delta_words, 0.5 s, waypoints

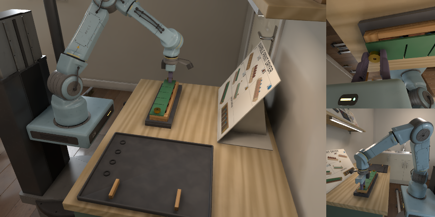R 45 511 1089, 0 100 0, -13 0 -99, 26. Base. Camera 575, 1 53 85, 100 -2 0

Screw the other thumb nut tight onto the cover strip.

R left 4 down 1 cw 10 close 26 B500500500
